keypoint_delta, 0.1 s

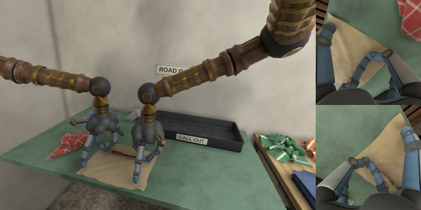R -21 450 534, 0 100 1, -97 0 26, 0, tips 0 -9 180, 116 0 177, 0 10 180, -115 0 177. L -213 450 586, 0 100 0, -91 0 42, 0, tips 0 11 176, 115 0 177, -1 -8 174, -129 0 171. Base. Camera 485, 2 36 93, 100 -6 0

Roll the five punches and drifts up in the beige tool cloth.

R500504499t500512493i501500500m500482490r500500500 L500505499500499500500500500t500495497i501500500m500507496r500500500 B500500500
